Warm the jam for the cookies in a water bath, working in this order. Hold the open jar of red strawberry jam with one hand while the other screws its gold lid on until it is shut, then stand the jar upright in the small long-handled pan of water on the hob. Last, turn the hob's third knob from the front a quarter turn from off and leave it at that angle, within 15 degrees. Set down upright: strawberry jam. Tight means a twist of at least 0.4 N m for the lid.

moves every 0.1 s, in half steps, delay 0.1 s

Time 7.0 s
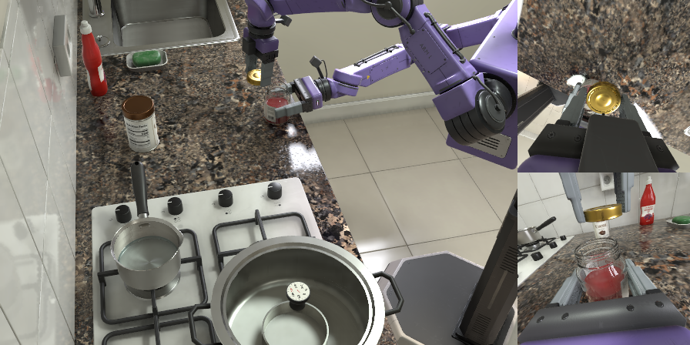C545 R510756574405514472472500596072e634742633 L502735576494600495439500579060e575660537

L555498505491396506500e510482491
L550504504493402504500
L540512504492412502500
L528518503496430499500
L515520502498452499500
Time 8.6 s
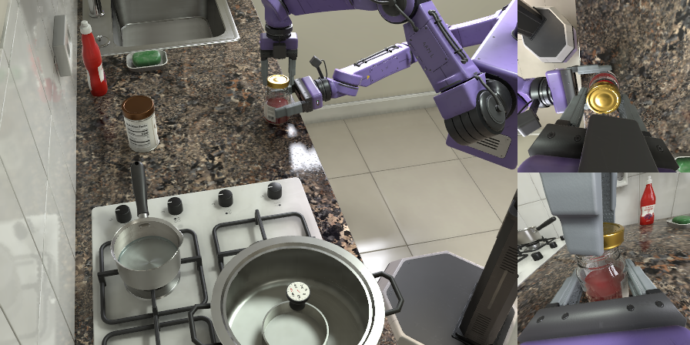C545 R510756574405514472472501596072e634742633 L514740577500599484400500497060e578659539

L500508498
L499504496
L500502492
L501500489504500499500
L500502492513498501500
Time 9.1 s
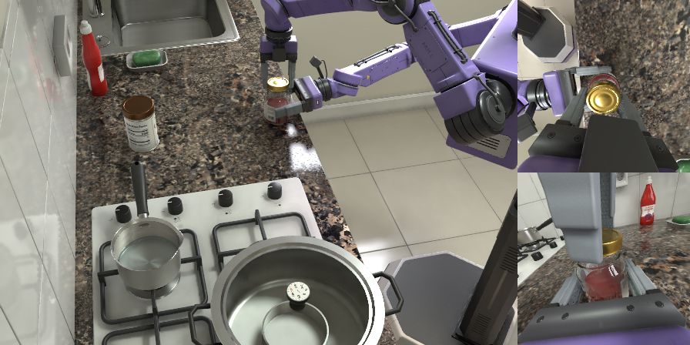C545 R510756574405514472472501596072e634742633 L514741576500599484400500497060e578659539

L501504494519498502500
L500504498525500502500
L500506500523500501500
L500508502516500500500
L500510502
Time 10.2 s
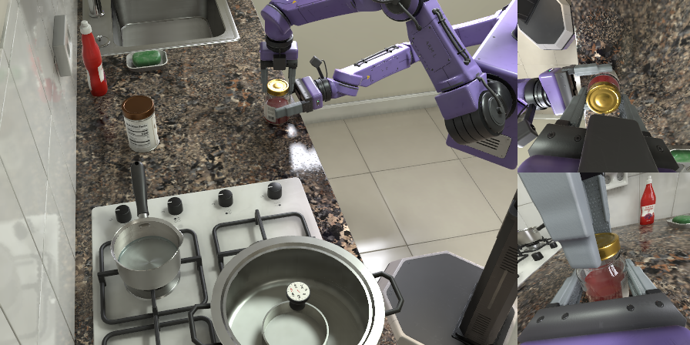C545 R510756574405514472472501596072e634742633 L514743575500600500400500498060e578654533

L502502500500592500500
L502502500500614498500
L502502500500626498500
L502502500500630498500
L502502500500632498500
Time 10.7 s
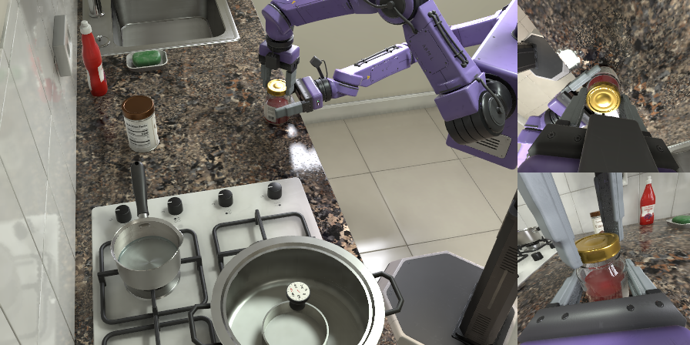C545 R510756574405514472472501596072e634742633 L515743575499600500418500557060e575653529

L502502500500632498500e462504456
L500502498500632498500
L500502498500632498500
L500502498500632498500
L500502498500632498500
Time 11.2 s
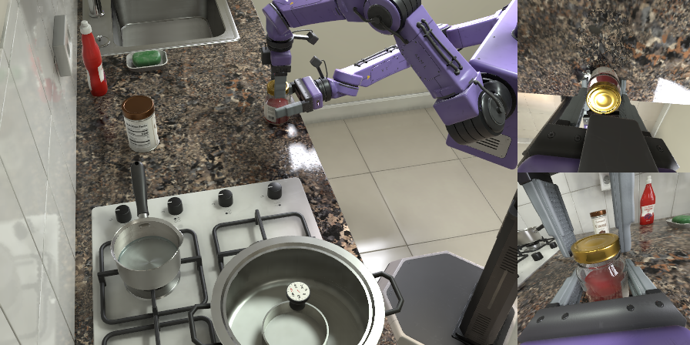C545 R510756574405514472472501596072e634742633 L515743575500600500499500600060e568653521

L500502498500632498500
L500502498500632500500
L500502500500632500500
L500502500500632500500e466526461
L500502500500632500500
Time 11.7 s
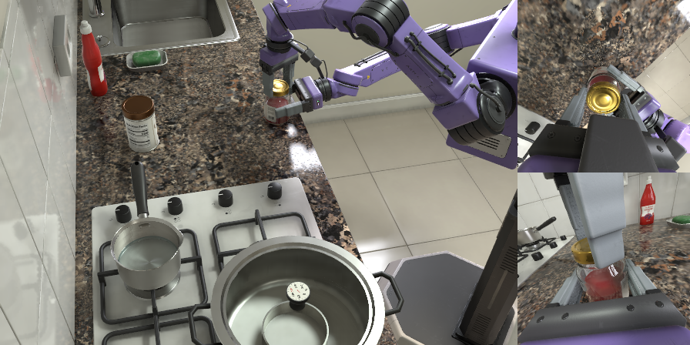C545 R510756574405514472472501596072e634742633 L515744575500600500581500559060e561656513

L500502500500632498500
L500500500500632500500
L500500500500632500500
L500500500500632500500e472536472
L500500500500632500500
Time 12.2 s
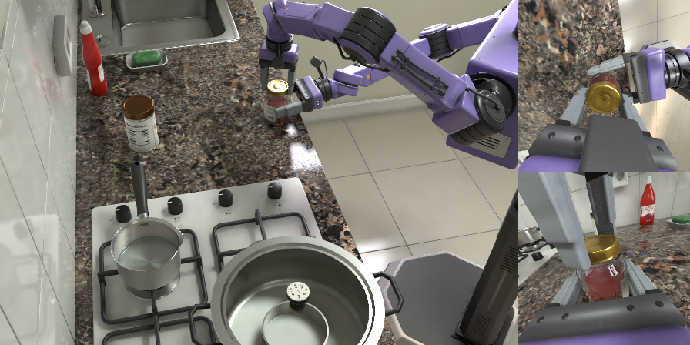C545 R510756574405514472472501596072e634742633 L514744575500600500595500468060e555662506

L500500500500628500500
L500500500500606500500
L500500500500582500500
L500500500500564500500
L500500500500556500500
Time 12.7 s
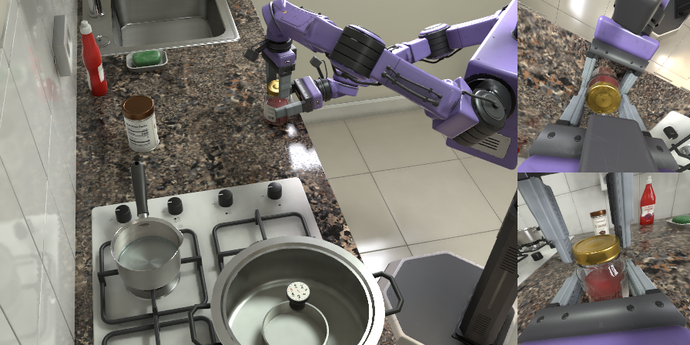C545 R510756574405514472472501596072e634742633 L514744575500600500541500409060e550669502

L500500500500554500500
L502500500500554500500e488520493
L502500500500554500500
L502500500500552498500
L504500499500544498500
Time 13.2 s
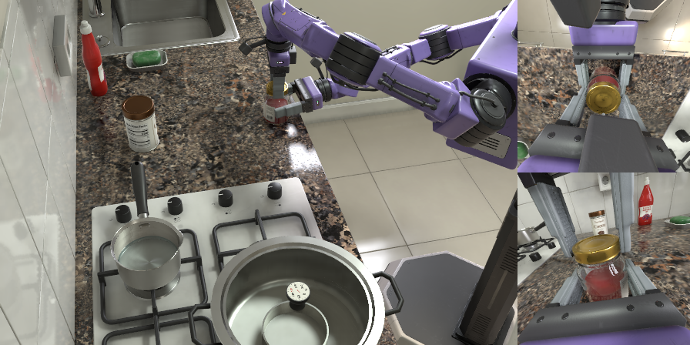C545 R510756574404514474474500597072e634742632 L514744575499600500505500400060e549672501

L504500499500534498500
hold
L502500500500512500500
hold
hold
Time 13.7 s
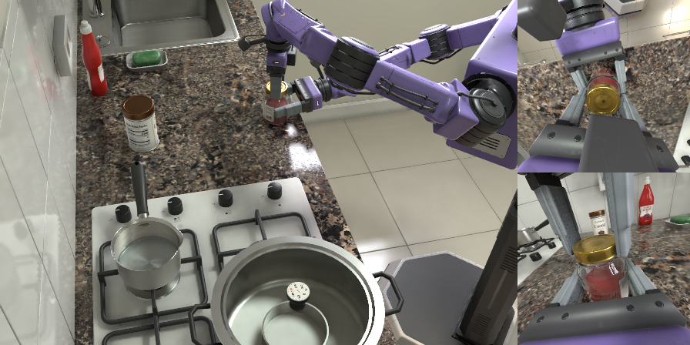C545 R510756574405514474473500596072e634742632 L514744575500600500485500401061e548673500

hold
R502498500500496500511 L500500500500504500518
hold
hold
hold
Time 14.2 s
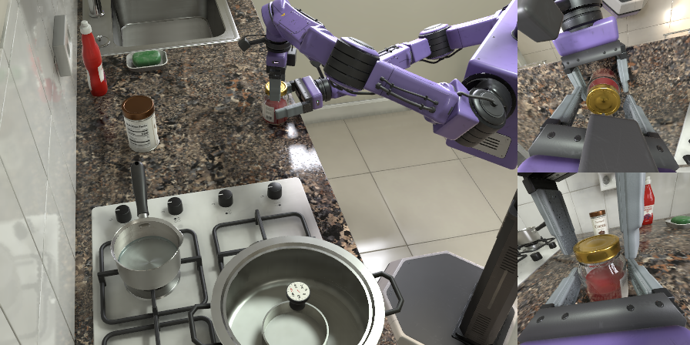C545 R510755574405514473472500596083e634742633 L514744575500600500483500401079e548673500

R506500501500498500511 L500500500500494500500
R516498504 L498500500499482496500
R533496510 L498500500499458488500
R556492519 L500500502501430479500
R576490524 L500500502505406470500
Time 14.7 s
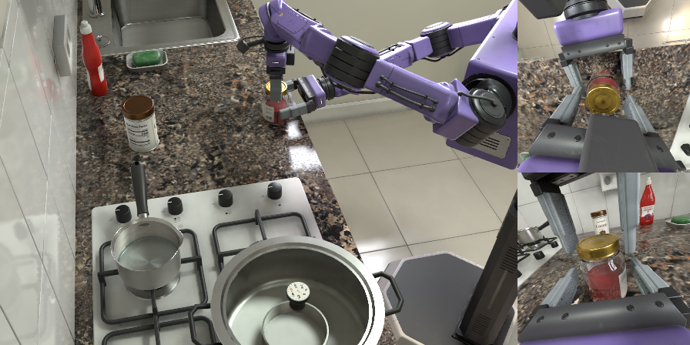C545 R513755575405514472472500596094e636742635 L514744575504600500497500400079e548673501

R589486527 L500500502511394462500e494512483
R591486527 L500498502521390458500
R584488525 L500498502528388456500
R569490520 L500498502534394461500
R549492515 L500496502537404466500
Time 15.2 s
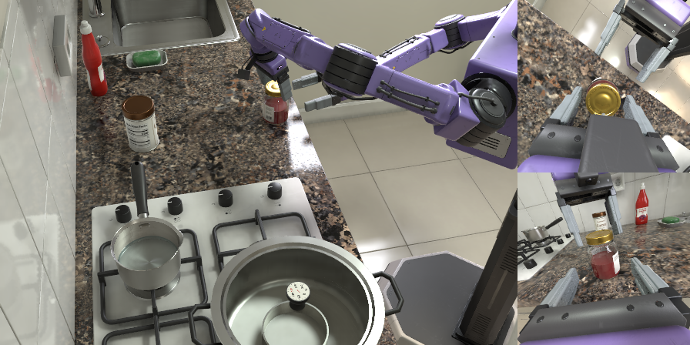C545 R531752581405514472472500596094e649742646 L514744576524594523567501426079e547675497

R531494509 L500498502535422475500
L499496502527442485500
L499498502518464491500
hold
hold
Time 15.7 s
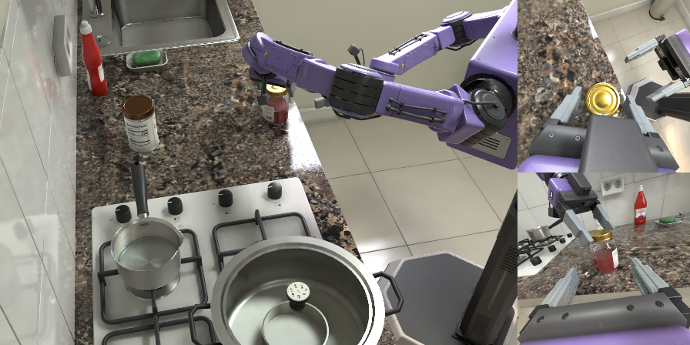C545 R536752582405514472472500596094e654741650 L514744576519583552594500465079e547675481

hold
L502500500500500500500
hold
hold
L500500500500500500468
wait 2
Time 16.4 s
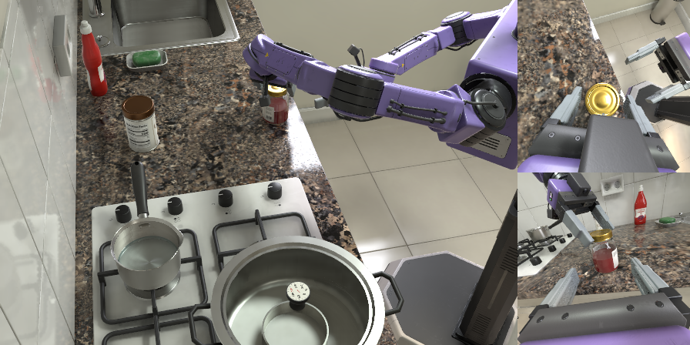C545 R536752582405514472471500596094e654741650 L514744576519583553594500467074e548676479

hold
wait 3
L500492500500498500500
L500480500500496500500
L500456500500492500500
L500430500500490500500
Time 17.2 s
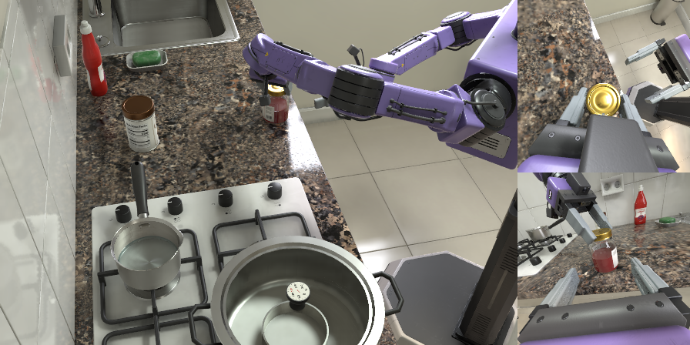C545 R536752582405514472471500596094e654741650 L514743576518583553595500468060e548675479

L500400500500484500500
L497382497500480500500e526456481
L488370484500468502500
R502500500 L476374463500458502500
L460390431500442502500
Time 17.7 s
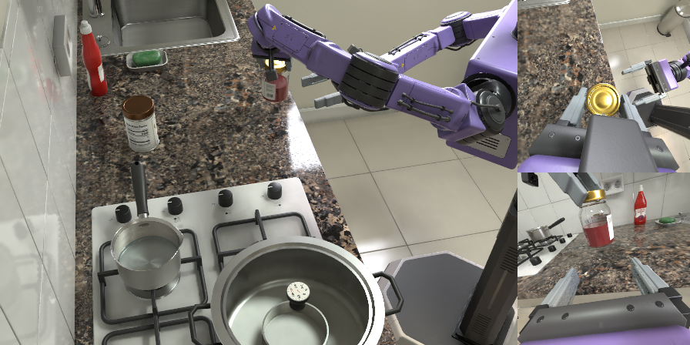C545 R536752582405514472471500596094e654741649 L512722575510583555598500483060e552667476

L449414403502430500500
L438444381502422500500
L433468368500418500500e557482424
L428486359500418500500e556486433
L427494355500418500500e554486443
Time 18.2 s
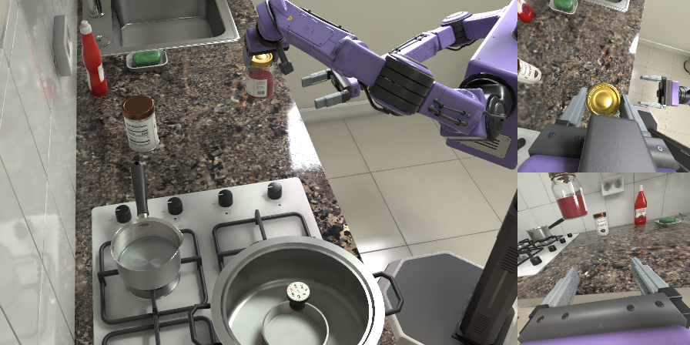C545 R536752582405514472471500596094e654741649 L501707554481583553594500533060e563659462

L429498353500418500500e534520436
L431500352500416498500e509566428
L430500350500416500500e491596428
L427502347500416500500e488596441
L427500345499416502500e489582457
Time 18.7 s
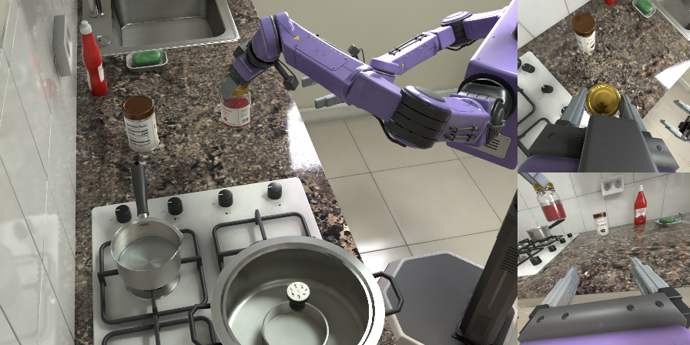C545 R536752582405514472471500596094e654741650 L486707524456583534560499580060e569666448

L429500346498420500500e490572469
L434498347498426500500e485568481
L435500347500432500500e485564487
L435502347498442500500e484556494
L436502349498450500500e487538499
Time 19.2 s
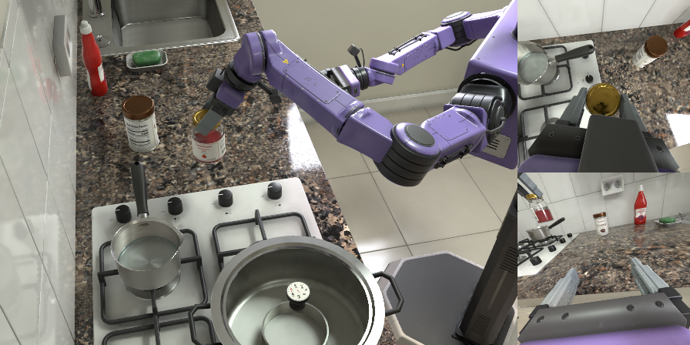C545 R536752582405514472471500596094e654741650 L471707494445583507511499599060e566682441

L438502350498460500500
L439500354499468502500
L442498358499474502500
L443498360498476500500
L445498367498476500500
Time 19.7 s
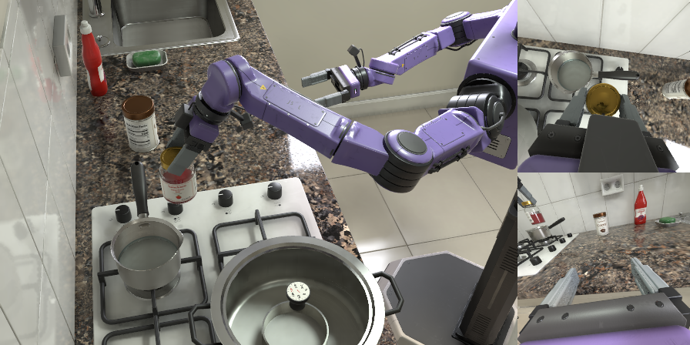C545 R536752582405514472471500596094e654741649 L457708464445583492485499599060e564686442

L447500377498478500500
L456498396499482502500
L464496414499486502500
L475494440499490502500
L484494461496492501500
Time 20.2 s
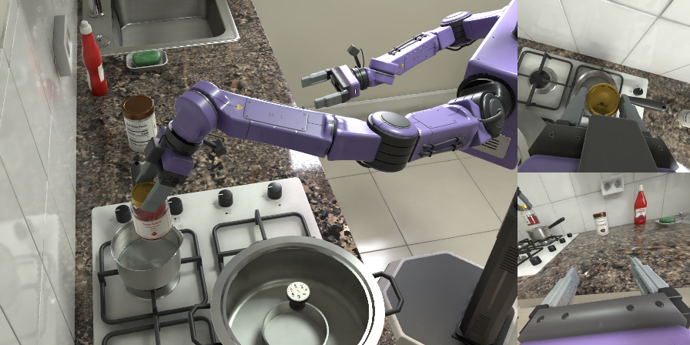C545 R536752582405514472472500596094e654741649 L447709441447583485471499596060e559681450

hold
L498496492
hold
L502496500
hold
hold
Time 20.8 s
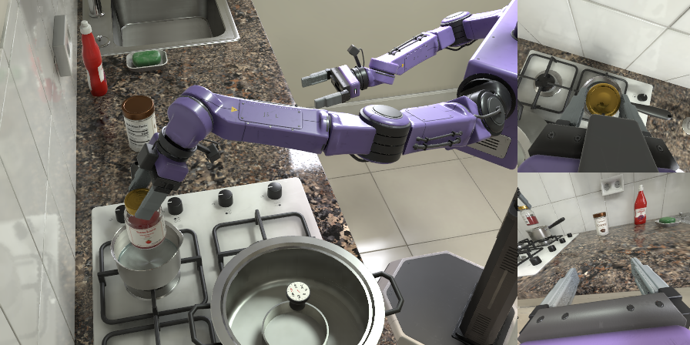C545 R536752582405514472471500596094e654741650 L445709437447583482469500595060e556680454

hold
hold
L502494501
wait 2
L502504501
L502518501
L502542500
L502562500
L502580500
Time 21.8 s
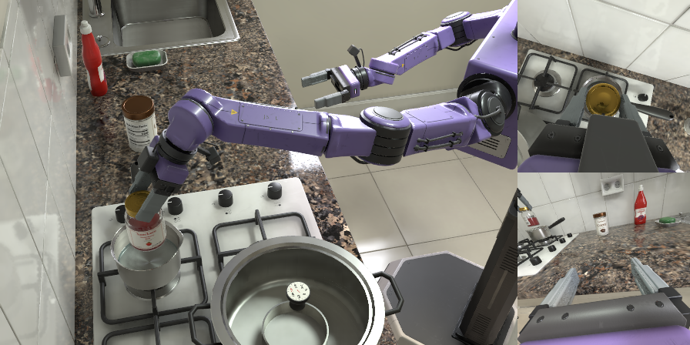C545 R536752582405514472471500596094e654741649 L445711437447583482469500595060e557681453

L504586499
L504576501
L504560501
L502536501
L502520501
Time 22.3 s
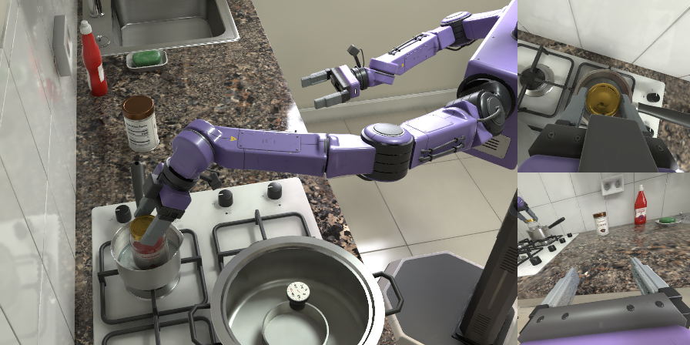C545 R536752582405514472471500596094e654741650 L445728437447583482469500595060e558686448

hold
L502502501
hold
hold
L502500500500500500522
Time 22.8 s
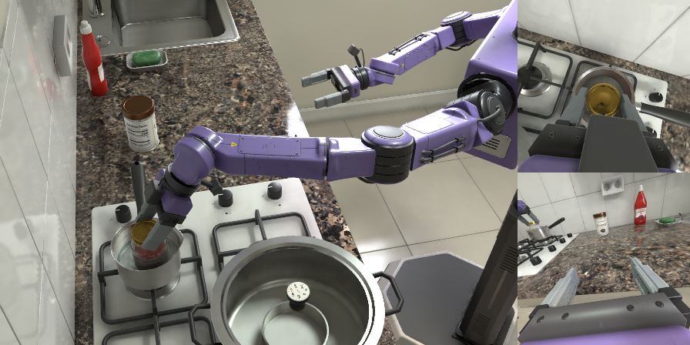C545 R536752582405514472471500596094e654741650 L445731437447583482469500595060e559687448

hold
L504496501
L509490504
L525476508
L542462519
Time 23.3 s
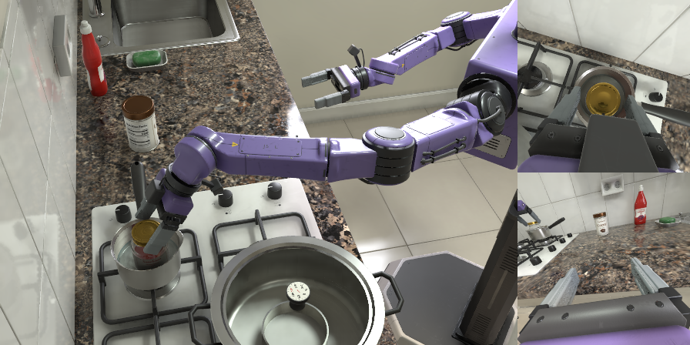C545 R536752582405514472471500596094e654741649 L446730437447583482469500595082e559687447

L552462543503492495500e528520464
Re503506495 L552474570504482491500e515508484
L536502596505472486500
L520530615506466484500
L510550623508462484500
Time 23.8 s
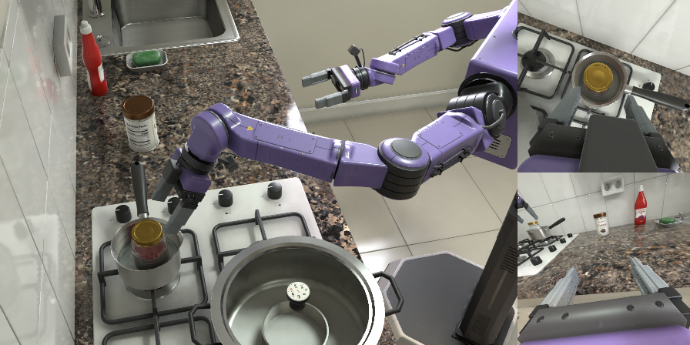C545 R536752582405514472471500596094e655742649 L455725446451585480462499592082e563689442

L506562626510462483474
L505566622510462483500
L505570620511462485500
L501580613511464487500
L494590602512468489500
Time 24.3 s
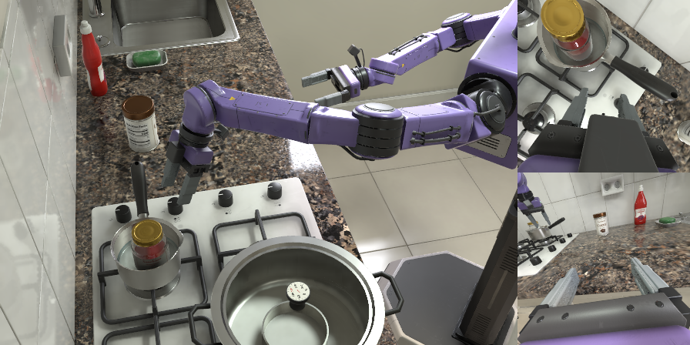C545 R536752582405514472472500596094e655742649 L456737472468591474438500578056e553680459

L484600570508478492500e459542582
L476602537
L478590512504496499500
L484568500
L491544496
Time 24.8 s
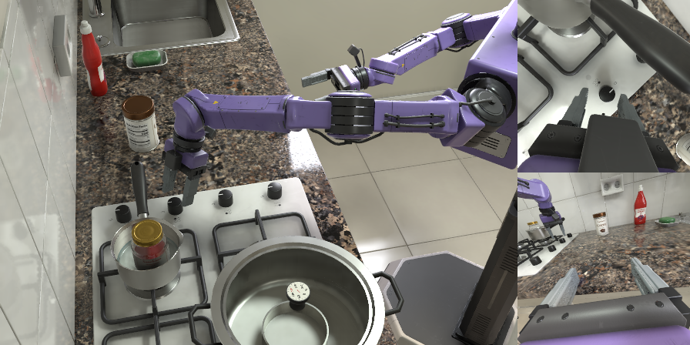C545 R536752582405514472472500596094e655742649 L454756485477594474426501568056e545687476

L495526497
L498514499
hold
hold
hold
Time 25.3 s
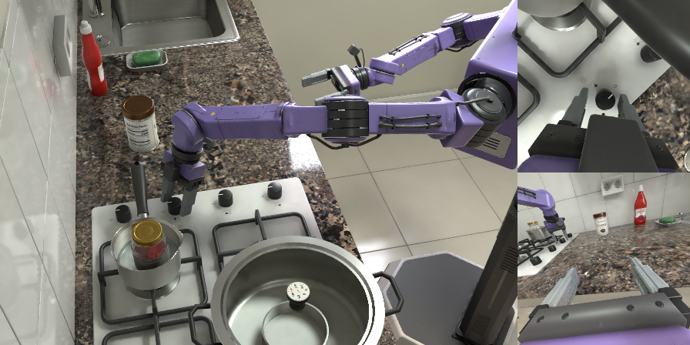C545 R536752582405514472471500596094e655742649 L452763485477594475426500568056e544691478

hold
hold
L500500500
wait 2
L496500501500500500464
L495500503
hold
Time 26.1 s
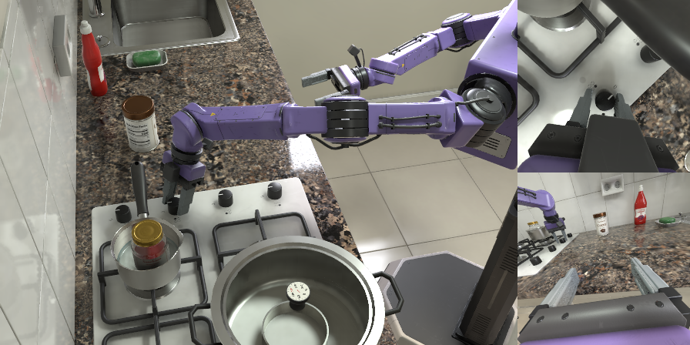C545 R536752582405514472471500596094e655742649 L452763486476594475427499568034e544691478

hold
L498500500500508500500
L498500500500516500500
L498500500500532500500
L498500500500546500500
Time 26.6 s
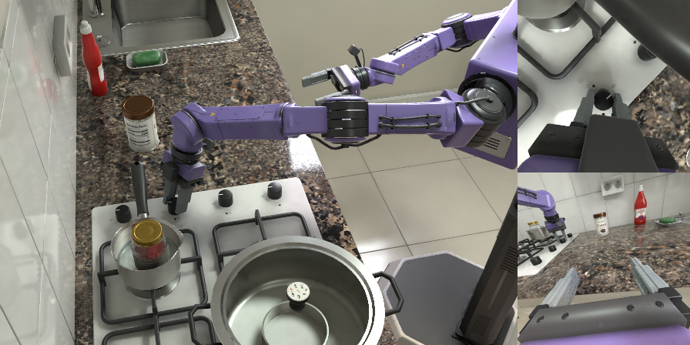C545 R536752582405514472471500596094e655742649 L452763486476594476430500572035e544691478

L498500500500556500500
L498500500500562500500e518502446
L498500500500564502500
L498500500500566502500
L498500500502566501500
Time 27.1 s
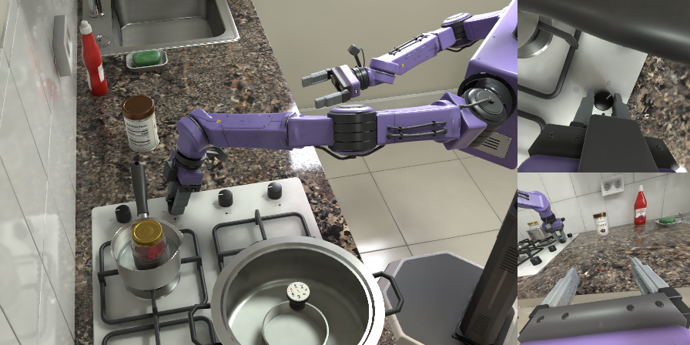C545 R536752582405514472471500596094e655742649 L452763486468594487465501594035e546691469

L499500502502566501500
L499500502502566501500
L499500502502566501500
L499500502502566500500
L499500502502566500500
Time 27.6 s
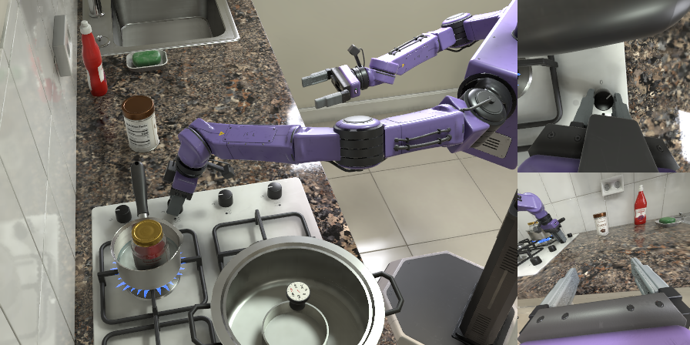C545 R536752582405514472471500596094e655742649 L452763486466594503512501599035e549693462

L499500502502566500500
L499500502502566501500
L500500502502560501500
L500500502502554501500
L500500502502540500500
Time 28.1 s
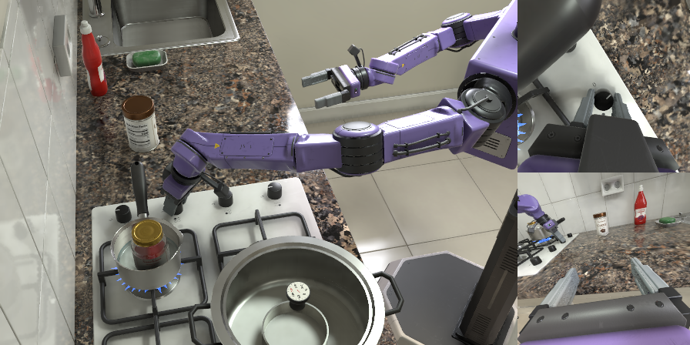C545 R536752582405514472471500596094e655742649 L452763487471594518555501584035e549696462

L500500502502528500500
L500500502502516500500
hold
hold
hold
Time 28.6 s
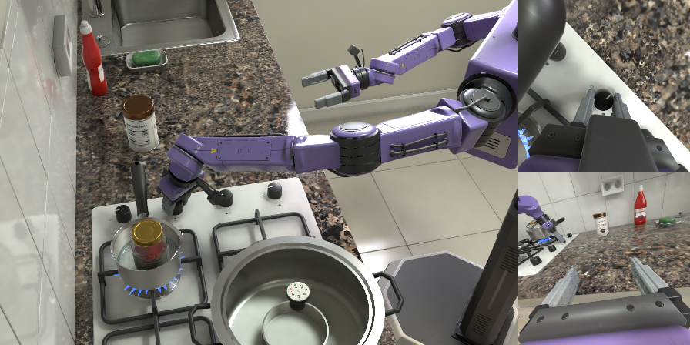C545 R536752582405514472471500596094e655742649 L452763487475594523568501573035e548697463

hold
L500500502502500500520
L500498500
L500496500
L502490500
L504474501
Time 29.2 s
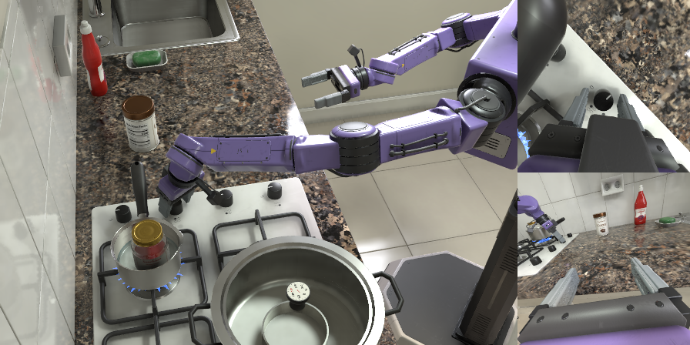C545 R536752582405514472471500596094e655742649 L452763487475594523568500573055e548697463

L511454503
L528428505498494499500e521472460
L548408509497488495500e536470444
L567398512494482493500
L578400514494478491500
